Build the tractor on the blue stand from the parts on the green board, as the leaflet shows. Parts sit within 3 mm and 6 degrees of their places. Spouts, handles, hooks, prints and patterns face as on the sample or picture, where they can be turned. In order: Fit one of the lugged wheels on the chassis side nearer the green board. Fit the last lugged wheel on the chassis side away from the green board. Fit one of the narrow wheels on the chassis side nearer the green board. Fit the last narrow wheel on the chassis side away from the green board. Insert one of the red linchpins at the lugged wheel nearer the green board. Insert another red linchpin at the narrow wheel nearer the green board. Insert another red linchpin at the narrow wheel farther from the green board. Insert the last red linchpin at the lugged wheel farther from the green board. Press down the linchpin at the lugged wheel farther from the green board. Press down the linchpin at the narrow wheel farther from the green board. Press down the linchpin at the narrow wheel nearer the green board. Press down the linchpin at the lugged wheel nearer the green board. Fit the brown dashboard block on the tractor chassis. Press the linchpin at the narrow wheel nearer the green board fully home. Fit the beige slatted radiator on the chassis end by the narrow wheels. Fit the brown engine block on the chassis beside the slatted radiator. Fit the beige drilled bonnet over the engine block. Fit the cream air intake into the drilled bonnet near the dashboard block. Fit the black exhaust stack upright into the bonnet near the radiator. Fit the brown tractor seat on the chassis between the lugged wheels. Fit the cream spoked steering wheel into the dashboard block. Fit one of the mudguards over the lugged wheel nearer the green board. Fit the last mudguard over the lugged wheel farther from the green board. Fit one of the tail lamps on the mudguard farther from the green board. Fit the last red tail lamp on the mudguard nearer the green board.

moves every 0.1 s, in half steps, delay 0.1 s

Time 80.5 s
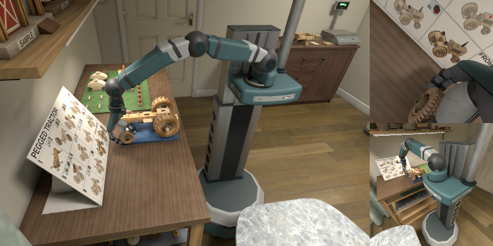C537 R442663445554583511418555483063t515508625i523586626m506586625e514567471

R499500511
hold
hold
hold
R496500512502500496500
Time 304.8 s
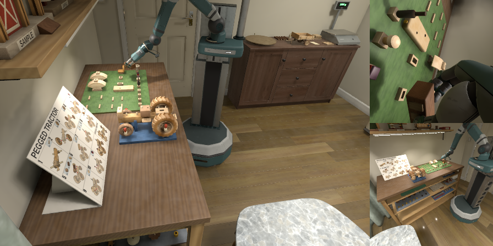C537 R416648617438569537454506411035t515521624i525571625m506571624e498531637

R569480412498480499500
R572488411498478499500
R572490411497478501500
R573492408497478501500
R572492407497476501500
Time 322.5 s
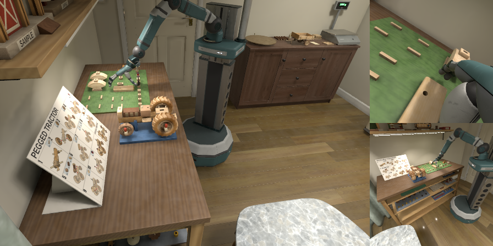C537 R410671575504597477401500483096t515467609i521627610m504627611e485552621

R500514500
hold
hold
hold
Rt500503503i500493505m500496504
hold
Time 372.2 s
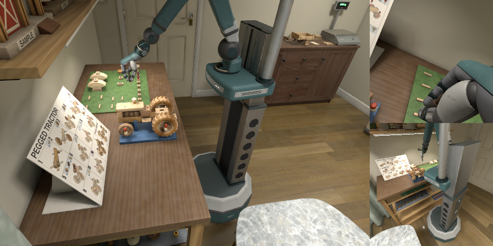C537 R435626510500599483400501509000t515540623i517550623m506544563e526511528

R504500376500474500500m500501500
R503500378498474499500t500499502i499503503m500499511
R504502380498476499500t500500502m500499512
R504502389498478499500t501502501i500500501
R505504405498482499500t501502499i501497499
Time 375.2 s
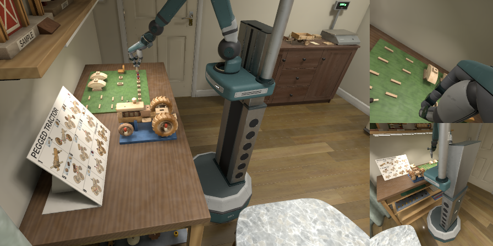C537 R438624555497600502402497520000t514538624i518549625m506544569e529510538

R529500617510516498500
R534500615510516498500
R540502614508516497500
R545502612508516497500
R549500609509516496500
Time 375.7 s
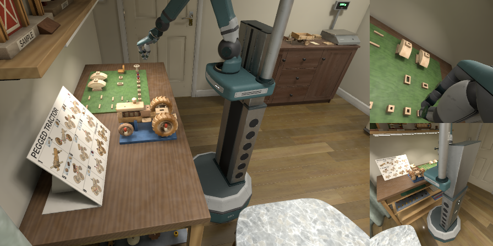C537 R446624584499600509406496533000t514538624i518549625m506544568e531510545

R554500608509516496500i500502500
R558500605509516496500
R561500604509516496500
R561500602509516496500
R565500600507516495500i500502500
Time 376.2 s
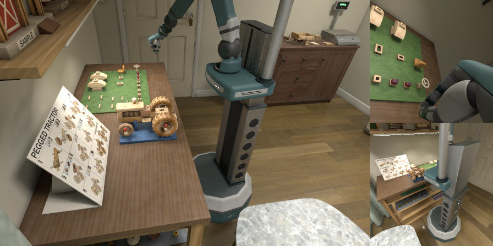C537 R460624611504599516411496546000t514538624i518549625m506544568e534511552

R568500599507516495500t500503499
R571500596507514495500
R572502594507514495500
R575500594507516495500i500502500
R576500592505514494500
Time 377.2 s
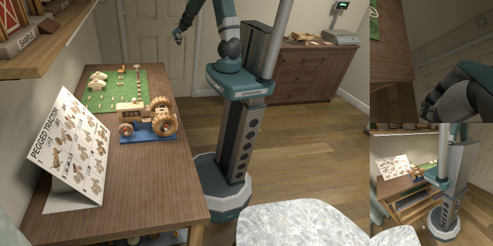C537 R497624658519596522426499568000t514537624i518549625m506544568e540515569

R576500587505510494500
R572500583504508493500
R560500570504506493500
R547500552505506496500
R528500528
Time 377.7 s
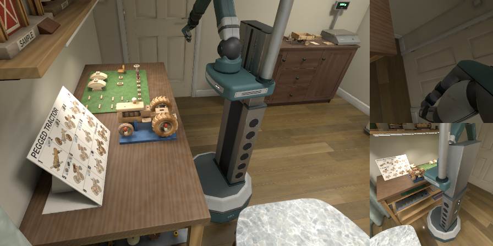C537 R514624679526594524432500573000t514537624i518549625m506544568e544520579

R512498511
hold
hold
hold
B493500500
R500500500 B480500500
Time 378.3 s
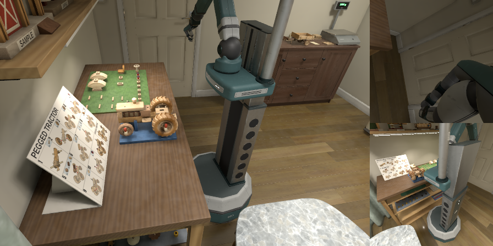C537 R517624682527593525433500574000t514537624i518549625m506544568e545521581

B470500500
B472500500
B484500500
B496500503
B501500510
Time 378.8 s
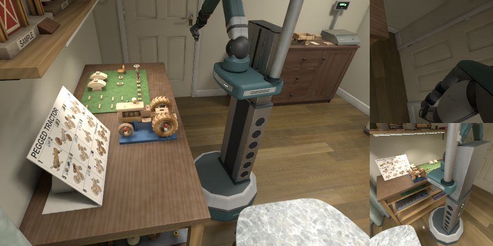C537 R528624685526593525433500574000t514537624i518549625m506544568e555521585

B501500518
B500500526
R500500500i500503500 B500500533
R496500498 B500500540
B500500547
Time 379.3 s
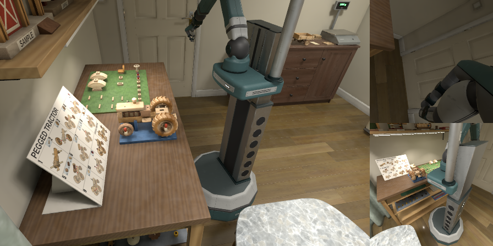C537 R517624681525593526428500569000t514537624i518549625m506544568e552522583

Ri500502500 B500500553
R500500500i500502500 B500500559
R498500499i500502500 B500500565
B500500569
Ri500502500 B500500574
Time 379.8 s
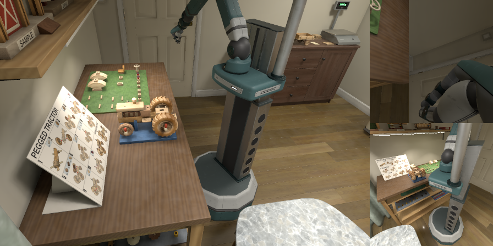C537 R490624664519593531415500553000t514538624i518549625m506544568e544522575

Ri500502500 B500500577
R498500499i500502500 B500500581
Ri500502500 B500500583
Ri500502500 B500500586
R501500498i500502500 B500500586
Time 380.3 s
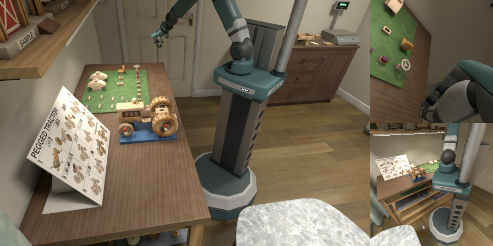C537 R458624632510593535404500527000t514538624i518549625m506544568e536522563

Ri500502500 B500500587
Ri500502500 B500500587
Ri500502500 B500500586
Ri500502500 B500500584
Ri500502500 B500500582
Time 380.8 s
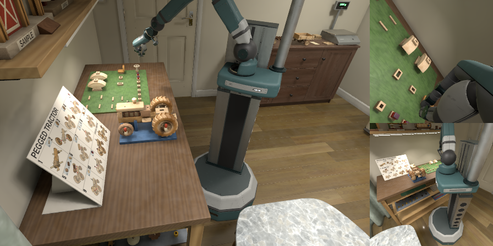C537 R436624589498593536400500496000t514538624i518549625m506544568e531521546

Ri500502500 B500500579
Ri500502500 B500500575
Ri500502500 B500500570
Ri500502500 B500500565
R500500500i500502500 B500500560
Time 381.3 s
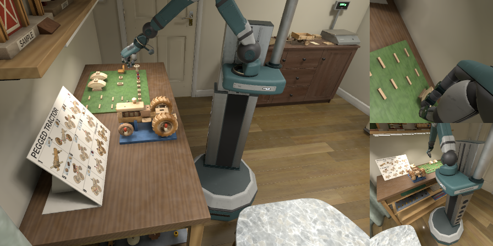C537 R429624545488593534405500468000t514538624i519549625m506544568e532521531

Ri500502500 B500500555
Ri500502500 B500500548
Ri500502500 B500500541
R500500500 B500500535
B500500528
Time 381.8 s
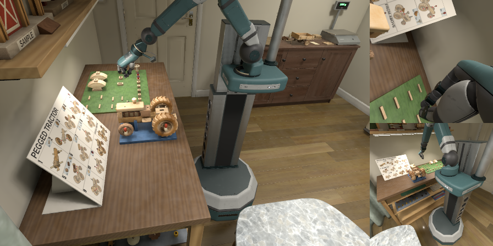C537 R430624515482593531413500450000t514538624i519549625m506544568e534521522

R499500502 B500500520
B500500512
B499500504
B490500500
B474500499
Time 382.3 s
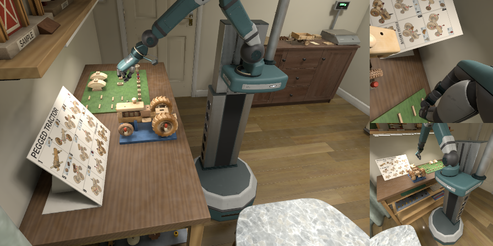C537 R432624506480593530417500445000t514538624i519549625m506544568e536522519

B458500500
B449500500
B449500500
B455500500
B469500500
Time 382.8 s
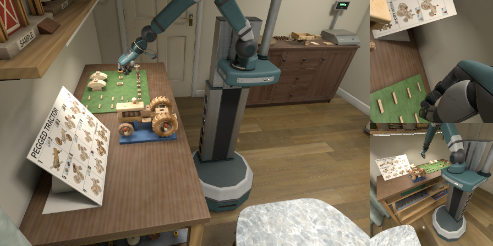C537 R429624526480593530417500445000t514538624i519549625m506544568e532522539

B486500500
hold
hold
hold
R499498506
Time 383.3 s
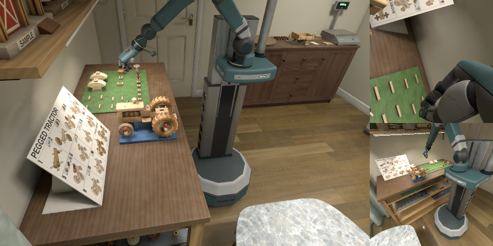C537 R427624533480593530417500445000t514538624i519549625m506544568e531522547

hold
hold
hold
Rt501504499
hold
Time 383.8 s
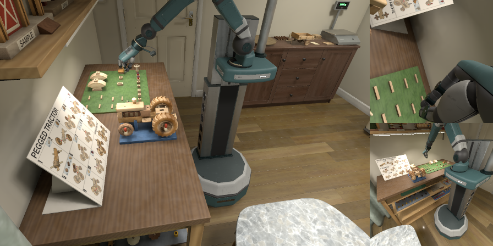C537 R427624534480593530417500445000t514538624i519549625m506544568e531521547

hold
Rt500502499i500504501
Rt500493501i499518504m500500501
Rt499472503i498539503m500500503
Rt500459501i497549499m500500505
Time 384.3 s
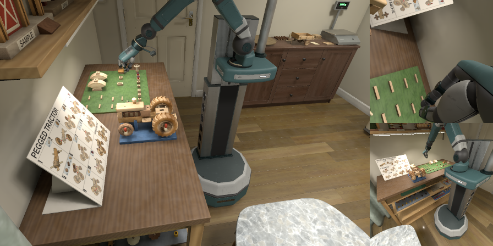C537 R427624534480593530417500445000t515538624i519550625m506544569e531521547

Rt501457498i498542495m500500505
Rt501473496
Rt501486497
hold
Ri500502499
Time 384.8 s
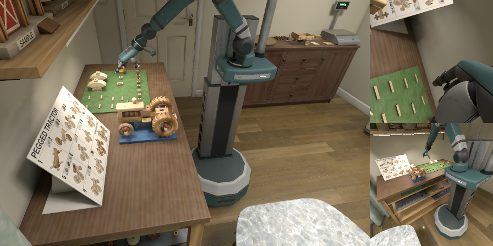C537 R427624534480593530417500445070t515489623i516604624m506544574e531521547

hold
hold
R501524498t500512502i500492501
R499548497t500517501i499488501
R499568497t500516499i499490500
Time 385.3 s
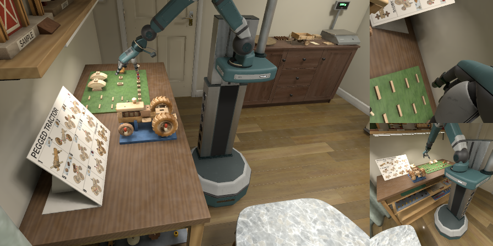C537 R428627534480593530417500445063t515493624i516597626m506544574e530522546

R497572496t500511493
R500576496500498500500t500511486i500494490
R500574496t500510485i500490484
R500576496t501512488i501490483
R498576495t501512494i501491490
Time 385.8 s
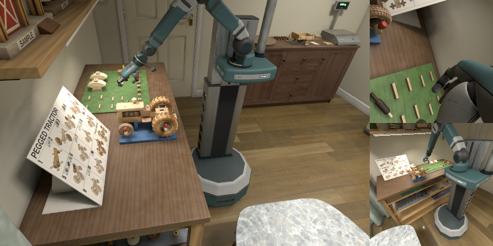C537 R427646533480593530417500444033t516514610i515581614m506544574e521531545

R500576496t501508498i502490497
R500570496i501489500
R499558497t500501500i501495500
R501542498502498501500t500499500i501496500
R501522498t500499500
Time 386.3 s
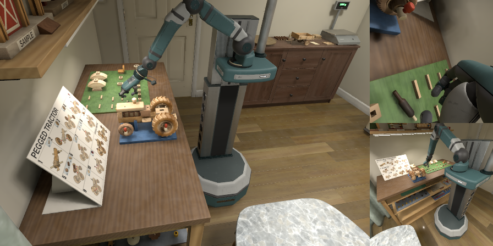C537 R427664532480593530417500444017t517524606i517568608m506544574e512542543

R501506498t500502500i500498500
Rt501504500
Rt500501499i500499499
R500502500t501503500
R500518500t500502499i500497498m500500499
R501534503499502497500t500506498i501494497m500500497
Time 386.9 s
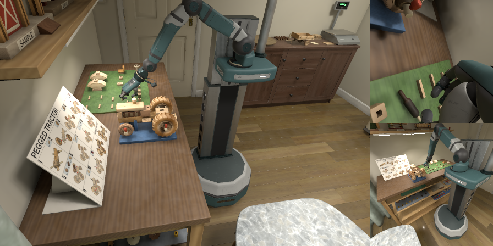C537 R427666532479593530418500443014t517526606i518566607m506544574e510544543

R499544502t500499500i500501501m500499500
R500544500t500499501m500500501
R501536498
R501524498
hold
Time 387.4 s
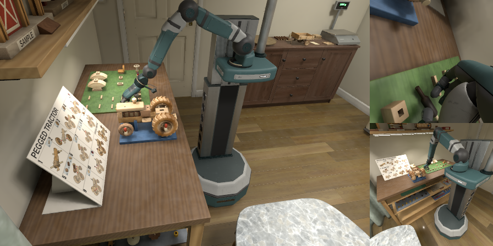C537 R427676532481593530417501444012t517528606i518566608m506544574e506551542

hold
R502502501
hold
hold
Ri499500500
R500504500
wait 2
Rt500505500i500496501
hold
R502504501i500496501
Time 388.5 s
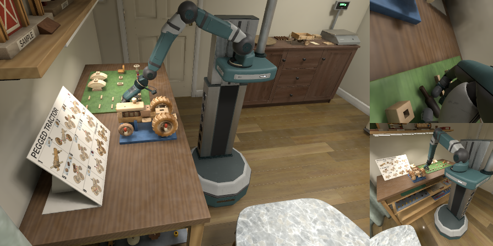C537 R427677532480593530417501444011t517528606i517565607m507544574e506552542

Ri500495500
Rt500502500i501495500
Ri501495500
Rt500502500i500495500
Rt500502500i500495500
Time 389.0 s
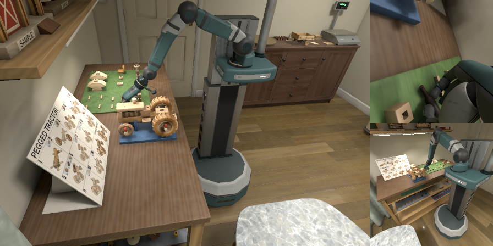C537 R427677532480593530417500444004t517534607i518561608m507544574e506552542

Rt500499499i500499499
Rt501501498i501498498m500500499
Rt501503497i501496497m500500497
hold
Rt500503499i500496499m500500497
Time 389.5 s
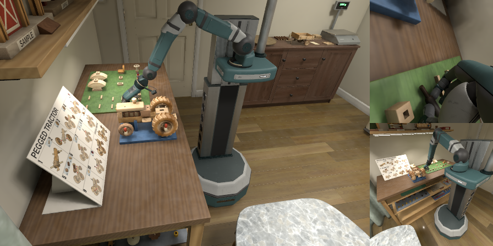C537 R427677532480593530417501444003t518534605i518560607m507544573e506552542

Rm500500497
R502500501m500500497
R502492501i501496499m500500497
R502478501t500503499i501495499m500500497
R501458503t500502500i500497500m500500497
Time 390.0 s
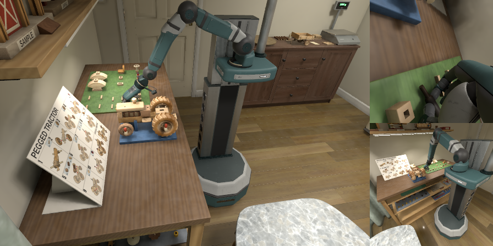C537 R427677532481593530417501444002t518535605i518559607m507544568e506552542

R499446502t500501500i500499500m500500497
R500444500m500500499
R500450500m500500501
R500470500t500502499i500497499m500500502
R500490500
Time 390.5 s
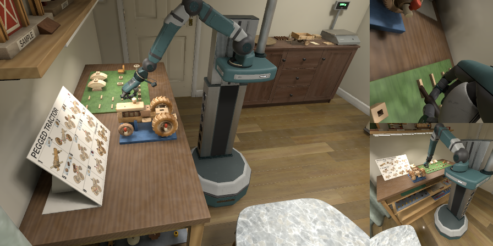C537 R427664532480593530417501444003t518534606i518559608m507544565e511543543

R500500500
hold
R500496500
R500476500
R500450500
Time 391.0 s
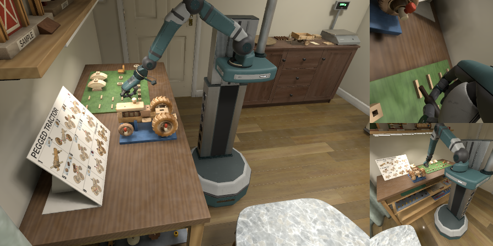C537 R427663532481593530417501444002t518534606i518559608m507544567e512542543

R502424501
R500404500
R501394498
R502396492496504500500
R503402477485514503500
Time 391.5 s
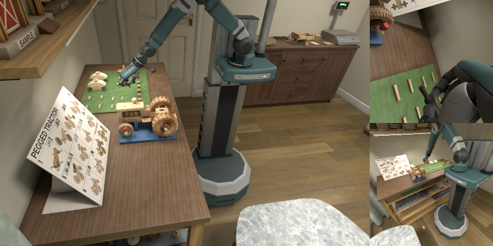C537 R427643532480593530417501444002t518534606i518559608m507544567e521530544

R506414458472522506500
R509446439460530508500
R511478427450536510500
R512498421443536509500m500500501
R512502421442534508500t500503499i501497498
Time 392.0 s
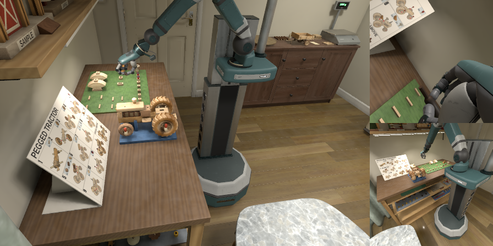C537 R429625519479598507408482465002t518534606i518559608m507544567e531522543

R514502422438532506500i501496498m500500499
R516502422437530503500t500504499m500500498
R514504422438526501500i501496498m500500497
R514506422436524501500t501505498i501495498
R514506422435522500500m500501498
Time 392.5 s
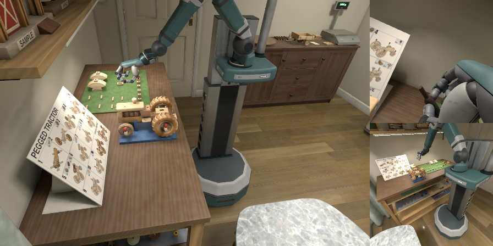C537 R432625497471588462405471506002t517534606i519559608m507544566e531523537

R514508422434518497500m500501498
R514506422433516494500
R513506423433514494500
R510508433440510493500
R508512446454506494500
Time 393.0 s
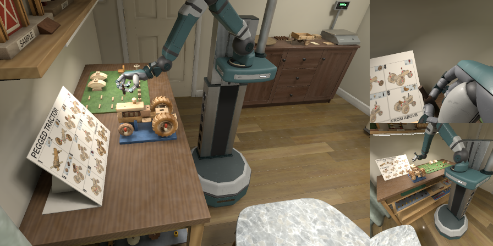C537 R435625475464554424407487535002t518534606i519558608m507545563e526530528

R506518467473502495500t500503499i500497498
R502520488489502499500t500502500i500498499m500500502
R501514498t500502499m500499503
R500504500500500500500m500499503
Rm500499503
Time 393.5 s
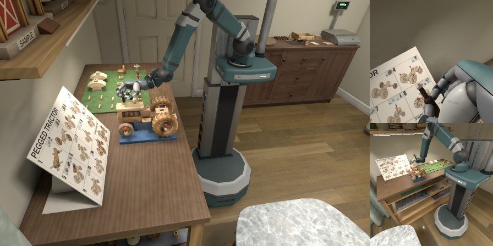C537 R436629468463536415408499540003t518534607i518559608m507545564e522537523

R502500501
R502502501
R502506501498500499500
R503510499497502496500
R501514498
